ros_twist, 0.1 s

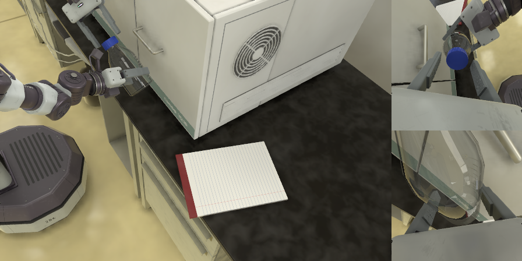R 449 -411 800, 92 12 -37, 37 -55 75, 81. L 408 -317 893, 21 -73 -65, -78 27 -56, 66. Camera 112 -1113 1562, 39 46 -80, 82 -57 8

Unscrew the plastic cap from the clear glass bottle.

right_twist: {linear: {x: 0.000, y: 0.000, z: 0.000}, angular: {x: 0.00, y: 0.00, z: 0.00}}
right_gripper: {position: 0.072}
left_twist: {linear: {x: 0.001, y: -0.027, z: -0.022}, angular: {x: 0.00, y: 0.00, z: 0.00}}
left_gripper: {position: 0.066}
